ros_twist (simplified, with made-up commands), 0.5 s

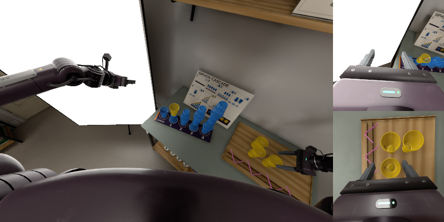R 311 -620 892, 24 43 -87, 86 -50 -1, 78. L 598 271 1149, 72 -22 -66, -29 -96 0, 78. Base. Camera 126 4 1563, 56 5 -83, 9 -100 0

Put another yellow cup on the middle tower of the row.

right_twist: {linear: {x: -0.001, y: -0.011, z: -0.016}, angular: {x: 0.00, y: 0.00, z: 0.03}}
right_gripper: {position: 0.078}
left_twist: {linear: {x: 0.000, y: 0.000, z: 0.000}, angular: {x: 0.00, y: 0.00, z: 0.00}}
left_gripper: {position: 0.078}
cmd_vel: {linear: {x: 0.000, y: 0.000}, angular: {z: 0.000}}
